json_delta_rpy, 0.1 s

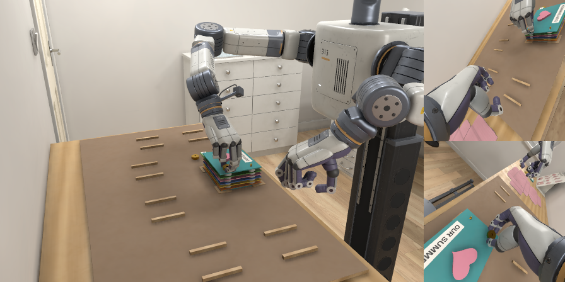R 479 57 77, 0 0 -100, -17 99 -1, 16, tips 14 26 125, 24 57 125, 6 57 125, -10 43 56, -22 42 51. L 440 349 147, 0 0 -100, -83 56 0, 20, tips 17 -23 107, 17 -71 108, 6 -44 74, -10 -40 66, -21 -39 59. Base. Camera 815 876 518, -31 -87 -39, -94 34 -2

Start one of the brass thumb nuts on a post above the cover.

{"right": {"position": {"x": -0.7, "y": 0.3, "z": 0.0}, "rotation": {"roll": 0.0, "pitch": 0.4, "yaw": -6.0}, "grip": 0.02}}
